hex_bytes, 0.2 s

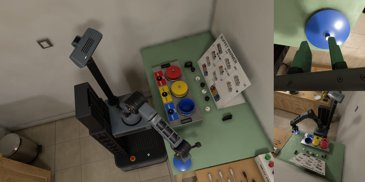R 45 1298 278, -1 100 2, 54 2 -84, 34. Base. Camera 2240, -15 86 49, 98 17 0

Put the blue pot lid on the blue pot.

78A89B8B1800800800A35800800800
